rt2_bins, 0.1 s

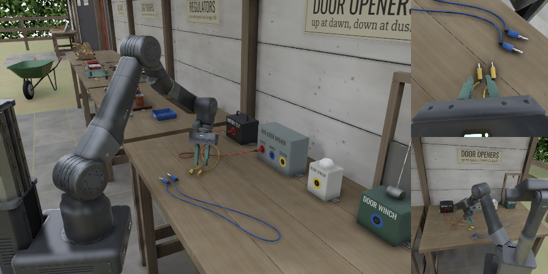R 433 309 45, -14 -35 -93, -92 38 0, 28. Base. Camera 365 -892 630, 7 93 -37, 100 -8 -2

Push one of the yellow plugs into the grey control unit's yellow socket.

0 127 126 123 128 128 128 191 128 128 128
